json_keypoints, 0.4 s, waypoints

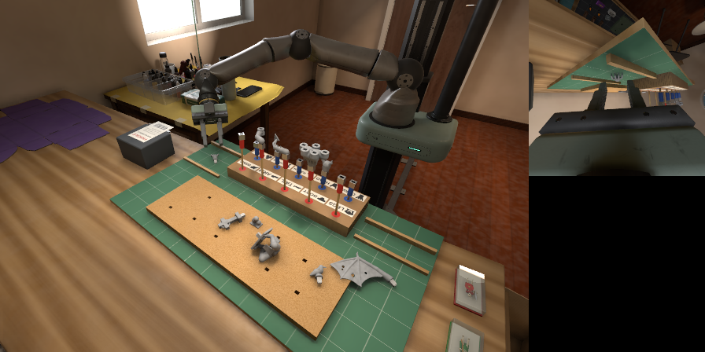R 591 -410 48, 57 57 -59, -71 71 -1, 37. Base. Camera 1122 138 491, -66 -44 -61, -56 83 0
{"arm": {"points": [522.0, -478.2, 118.2, 610.9, -429.9, 47.7, 570.8, -389.9, 47.3]}, "base": [0.0, 0.0, 0.000]}

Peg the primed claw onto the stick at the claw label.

{"arm": {"points": [523.3, -476.8, 103.6, 615.7, -424.7, 40.9, 575.6, -384.8, 40.5]}, "base": [0.4, 0.0, 0.000]}
